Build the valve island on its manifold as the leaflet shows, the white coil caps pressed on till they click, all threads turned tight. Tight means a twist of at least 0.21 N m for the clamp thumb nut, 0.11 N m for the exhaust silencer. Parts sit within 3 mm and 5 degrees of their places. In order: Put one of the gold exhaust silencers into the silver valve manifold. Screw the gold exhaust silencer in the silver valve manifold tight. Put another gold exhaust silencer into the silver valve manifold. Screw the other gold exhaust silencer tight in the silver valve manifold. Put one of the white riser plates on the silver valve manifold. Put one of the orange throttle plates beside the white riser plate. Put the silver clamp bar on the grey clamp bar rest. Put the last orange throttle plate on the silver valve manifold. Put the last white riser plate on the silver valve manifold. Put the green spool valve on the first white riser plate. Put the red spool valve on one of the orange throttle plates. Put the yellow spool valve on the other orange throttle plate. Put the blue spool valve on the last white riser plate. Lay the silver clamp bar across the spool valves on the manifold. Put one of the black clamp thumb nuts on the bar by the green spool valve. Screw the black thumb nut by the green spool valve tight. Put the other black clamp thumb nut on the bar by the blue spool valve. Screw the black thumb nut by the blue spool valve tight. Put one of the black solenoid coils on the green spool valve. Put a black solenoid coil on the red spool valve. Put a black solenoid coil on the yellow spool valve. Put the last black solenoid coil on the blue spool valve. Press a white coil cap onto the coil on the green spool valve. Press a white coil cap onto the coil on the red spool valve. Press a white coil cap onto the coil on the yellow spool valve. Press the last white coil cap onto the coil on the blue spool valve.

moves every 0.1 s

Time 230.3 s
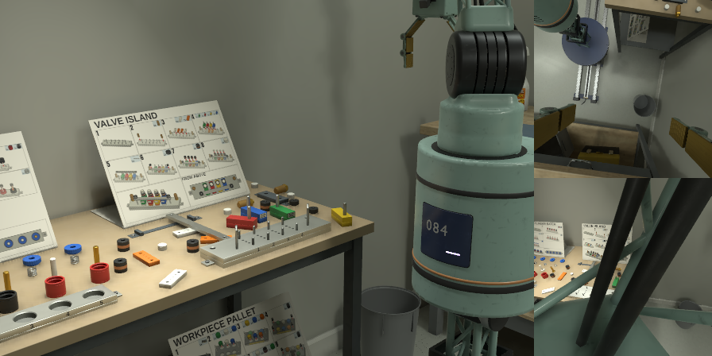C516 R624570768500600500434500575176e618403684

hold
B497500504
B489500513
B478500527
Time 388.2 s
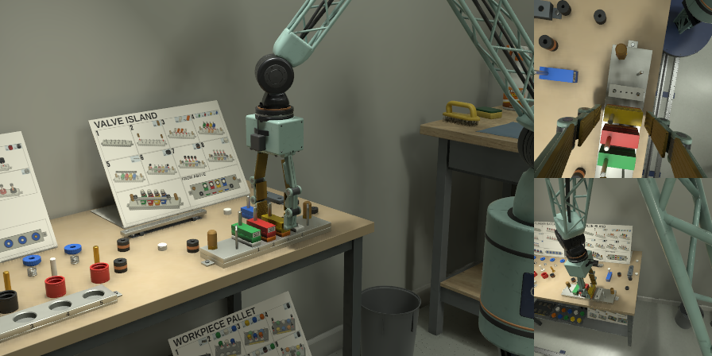C516 R503637637499600500566500425092e584467644

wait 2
R500495500
R500488500
R500475503
R498463507
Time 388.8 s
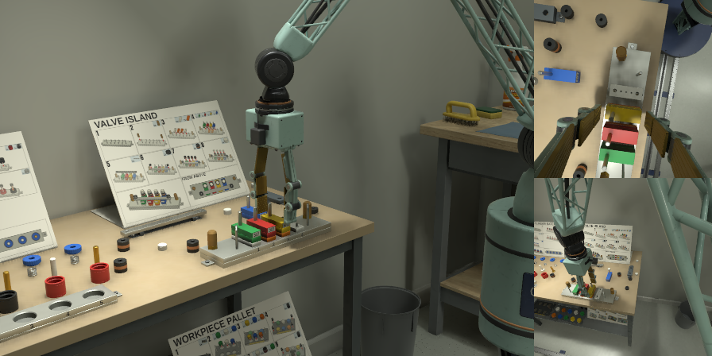C516 R503634637499600500566501425092e587465645

R493465521500500499500
R486478537
R481495550
R481503553500499499500
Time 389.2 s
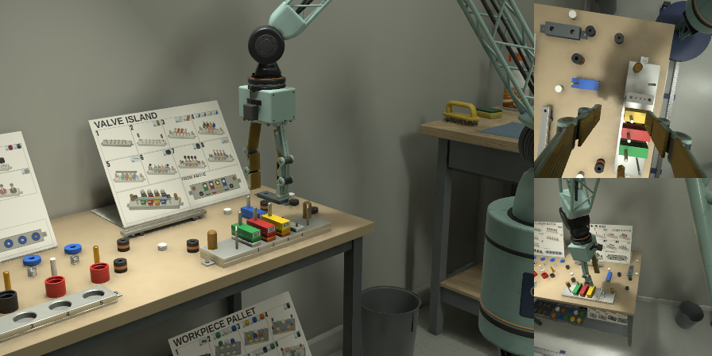C516 R499622648500600500566500425092e590463652

R480509555
R481510555501499500500
R483513547
R487519535502499501500
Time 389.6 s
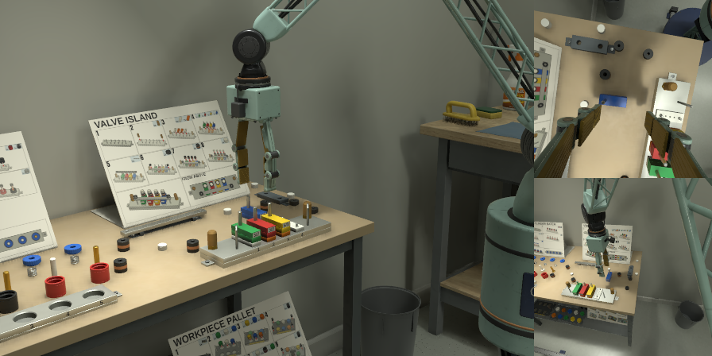C516 R490625673501600498567498426092e582469663

R493520520
R497515509
R499507502
hold
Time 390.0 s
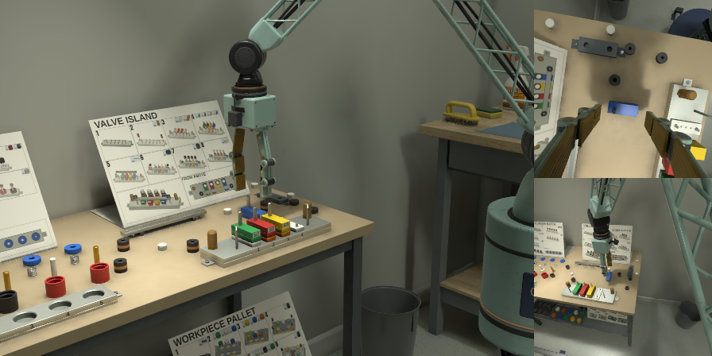C516 R488632678501600499568499426092e577472666

hold
R501504499
R501509499
R501516500
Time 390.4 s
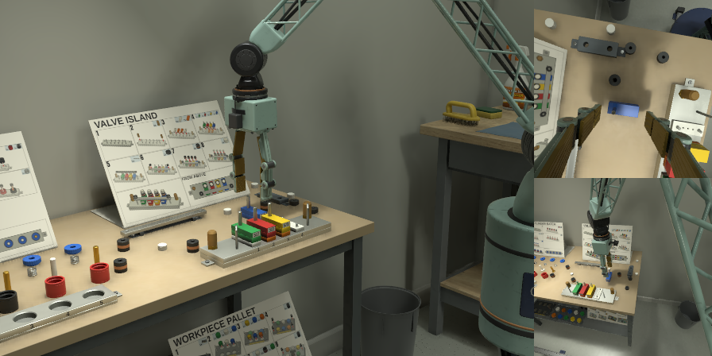C516 R488633678500600500568500426092e577472666

R501521500
R500524500
R500523500
R500517500
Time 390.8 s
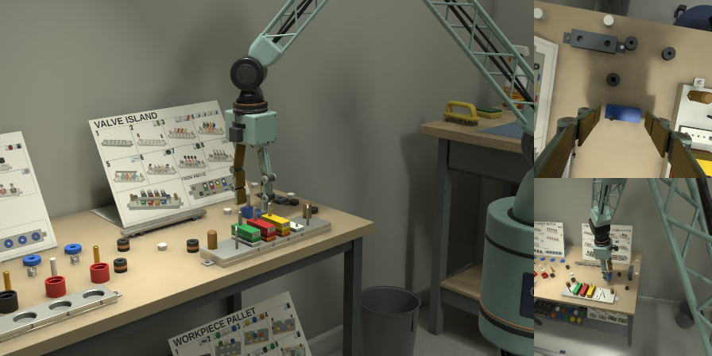C516 R488643678501600500568500426092e572476666

R501511500
R500504500
hold
R500500500
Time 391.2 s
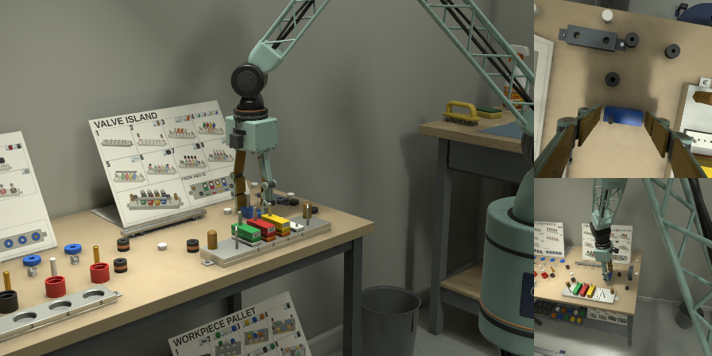C516 R488646678500600500568500426092e570477667

hold
R500500500500500500460
R500500500500500500460
R500500500500500500460
R500500500500500500460
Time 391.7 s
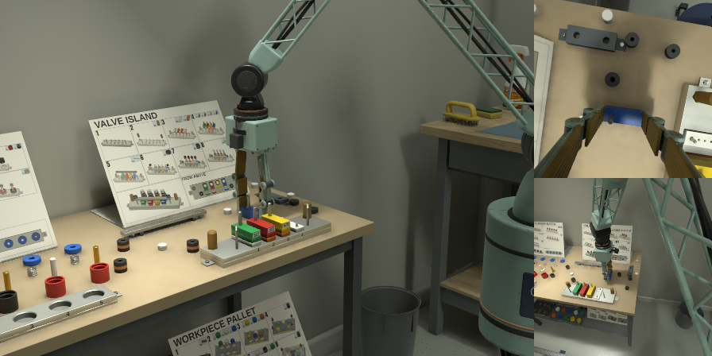C516 R488646678500600500568500426075e570477667

R500500500500500500490
R500500500500500500490
R501499500500500500490
R502494497
R505486492
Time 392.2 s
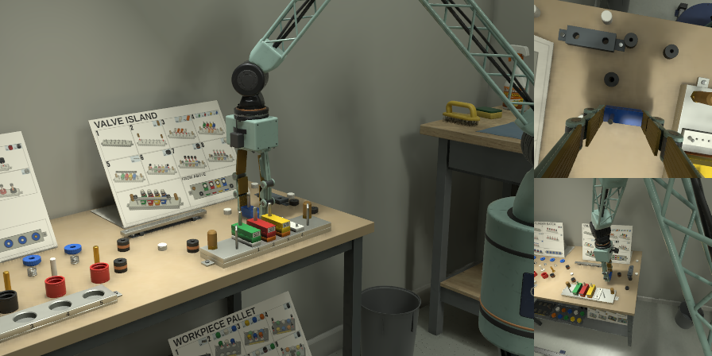C516 R489644677500600500568500426075e571477666

R514479479500501500500
R523475466
R529472458500501500500
R531471455500501499500
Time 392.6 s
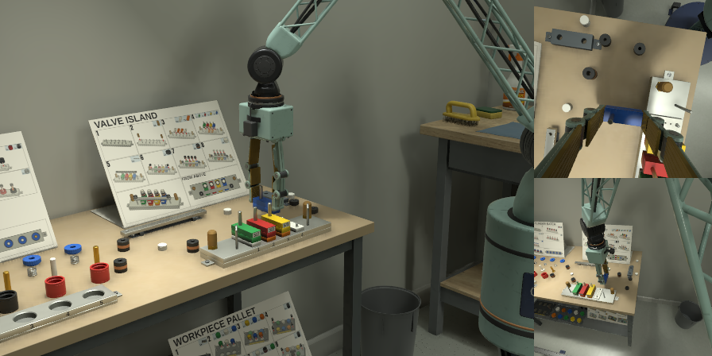C516 R499633663498600501566502425075e582468659

R531473454
R530477456499501498500
R524496466
R516514477
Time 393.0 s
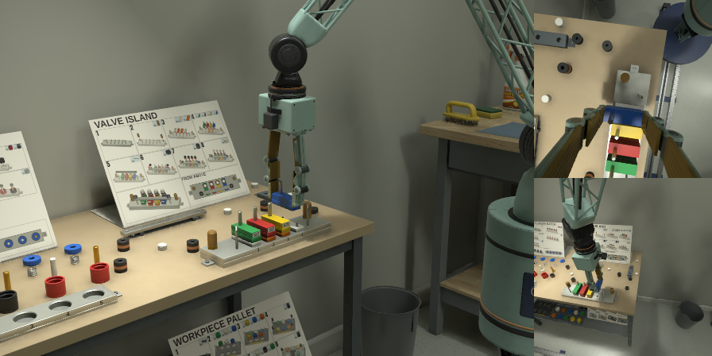C516 R510628647498600502566503425075e595460649

R507521489
R503514496
R500506500
hold
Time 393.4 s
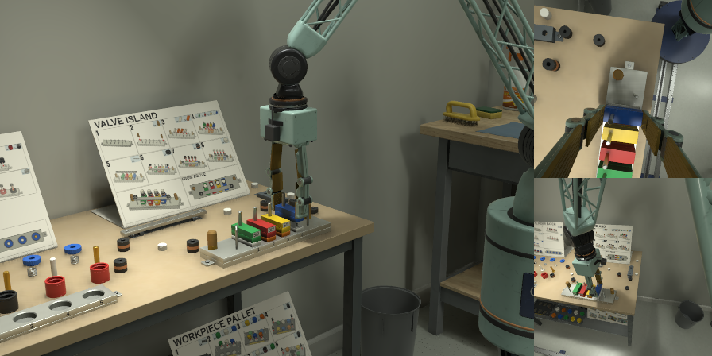C516 R511633645500600501565501424075e591462648

hold
R500500500
R500501500
R500502500
R501503500
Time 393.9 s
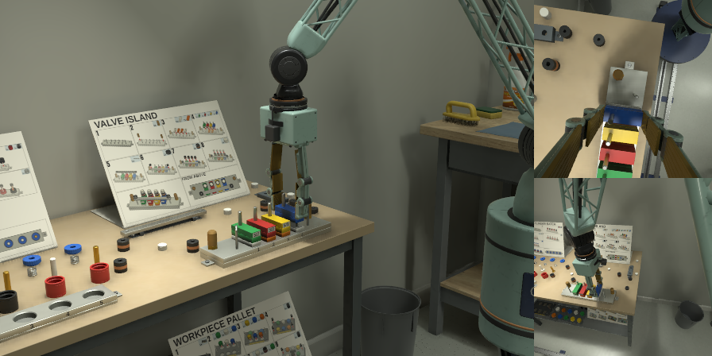C516 R511634645500600501566501424075e591462648

R501504500
R500504500
R500505500
R500505500
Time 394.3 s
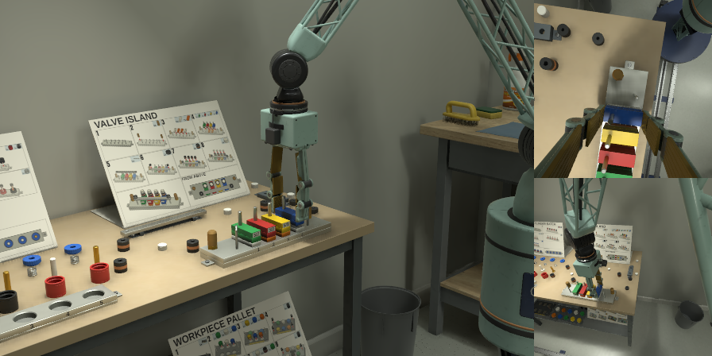C516 R511636645500600501566501424075e590463648

R500505500
R500503500
hold
R500501500
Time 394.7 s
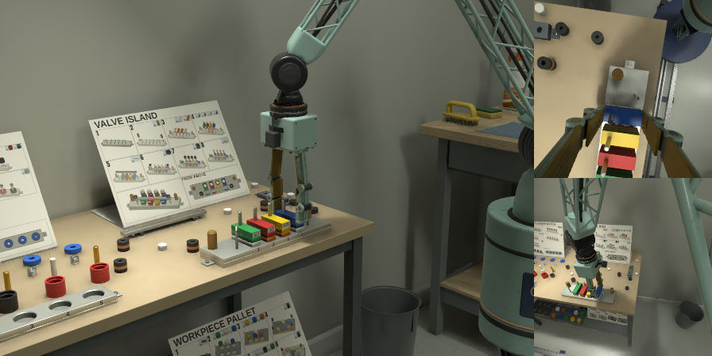C516 R511637645500600501566501424075e589463648

hold
hold
R500500500
hold
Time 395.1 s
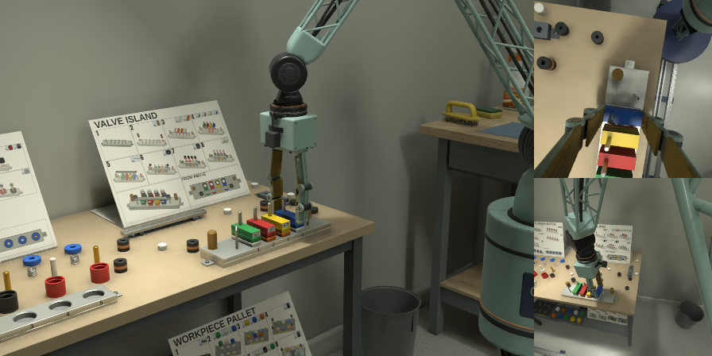C516 R511637645500600500566500424075e589464648

hold
hold
R500500500500500500511
hold
hold
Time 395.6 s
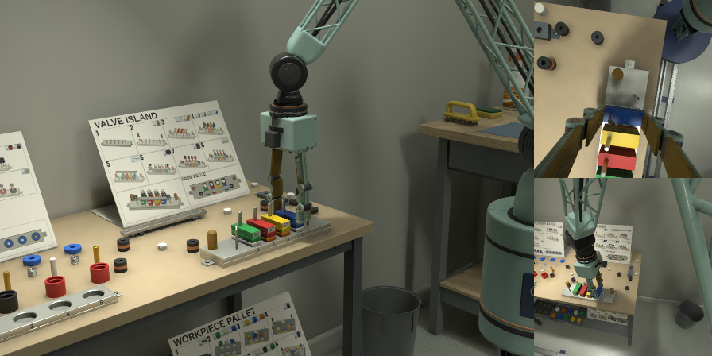C516 R511637645500600501566500424075e589464648

hold
hold
hold
R500497500
R500489500
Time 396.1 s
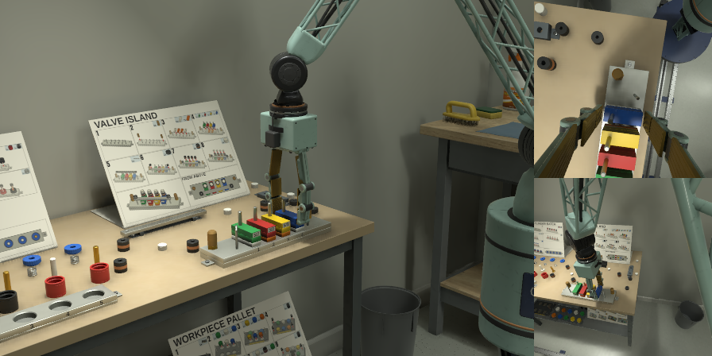C516 R511637645500600501566501424086e589463648

R500476500
R498458500
R489453503
R470466508
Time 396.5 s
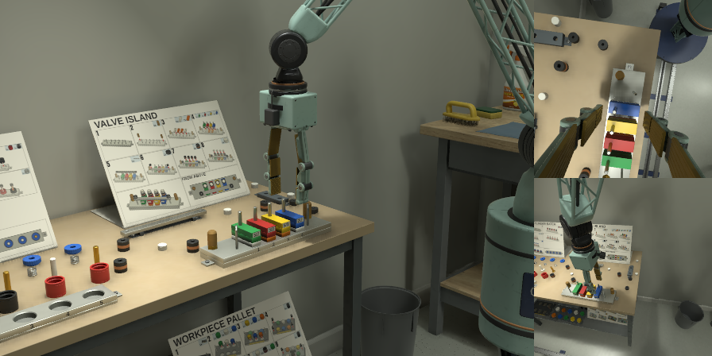C516 R510621645499600501566501424086e598458649

R450488513
R440507515
R438517516
R438522516
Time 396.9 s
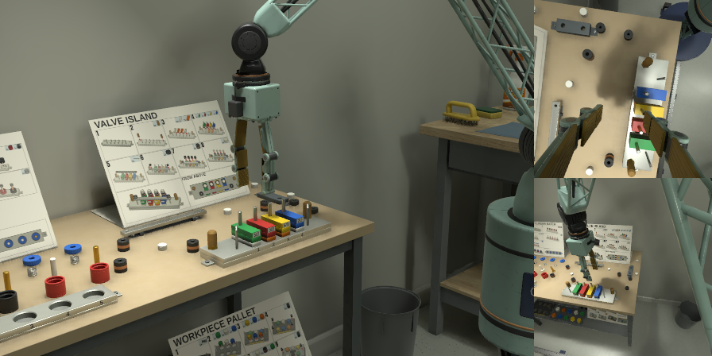C516 R487621651502600500566499425086e582468652

R438522516
R437522516
R437521516500500503500
R438521516
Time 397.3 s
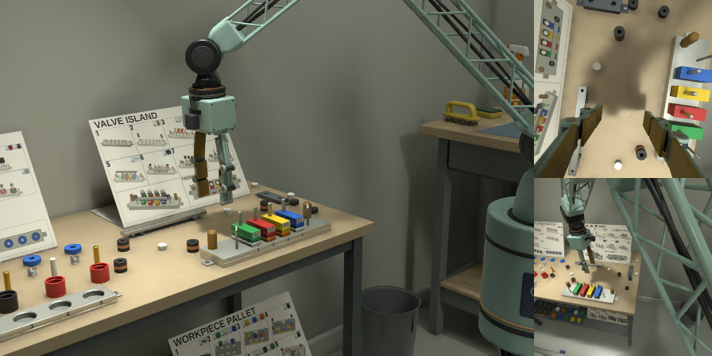C516 R461629657503600500566498425086e561485655

R439521516
R440521515
R447519514
R462515510
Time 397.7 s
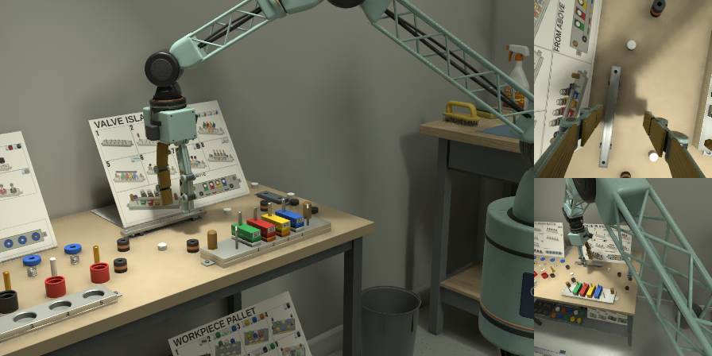C516 R440636663503600500566498425086e543505658

R477509506
R489504502
hold
R500501500
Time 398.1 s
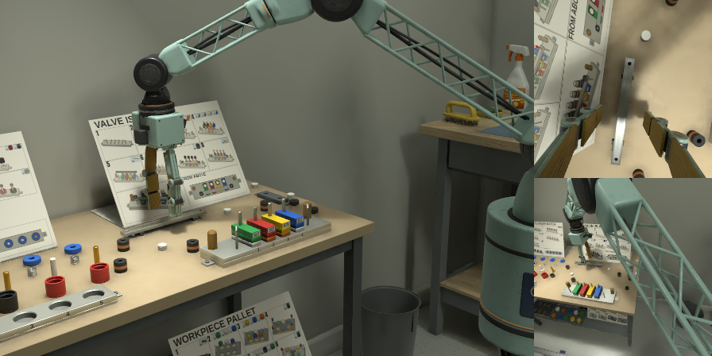C516 R431639665501600500566499425086e540510659

hold
R500501500500500501460
R500501500500500500460
R500500500500500500460
